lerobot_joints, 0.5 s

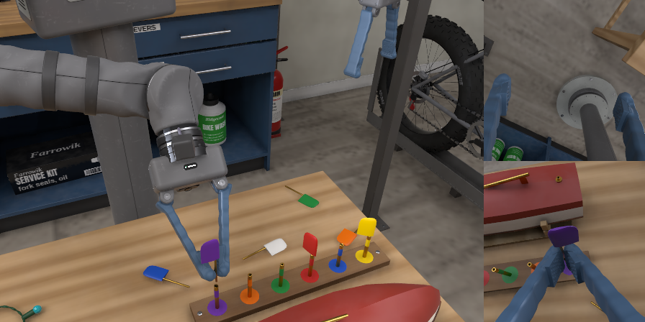R joints 80 26 -100 92 60 -88 120, 692 -129 85, 68 -16 -72, -24 -97 0, 2. L joints 75 63 -65 103 130 -127 92, 506 379 194, 0 0 -100, 15 -99 0, 124. Camera 1018 -319 532, -66 48 -58, 59 81 0
{"right_j1.pos": 79.8, "right_j2.pos": 26.2, "right_j3.pos": -100.1, "right_j4.pos": 92.4, "right_j5.pos": 60.1, "right_j6.pos": -88.5, "right_j7.pos": 120.3, "right_grip.pos": 1, "left_j1.pos": 74.5, "left_j2.pos": 62.9, "left_j3.pos": -65.4, "left_j4.pos": 102.7, "left_j5.pos": 130.5, "left_j6.pos": -127.2, "left_j7.pos": 91.9, "left_grip.pos": 100}

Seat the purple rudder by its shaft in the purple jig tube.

{"right_j1.pos": 78.9, "right_j2.pos": 26.2, "right_j3.pos": -100.2, "right_j4.pos": 91.7, "right_j5.pos": 59.4, "right_j6.pos": -87.4, "right_j7.pos": 119.9, "right_grip.pos": 0, "left_j1.pos": 74.5, "left_j2.pos": 62.9, "left_j3.pos": -65.4, "left_j4.pos": 102.7, "left_j5.pos": 130.5, "left_j6.pos": -127.2, "left_j7.pos": 91.9, "left_grip.pos": 100}
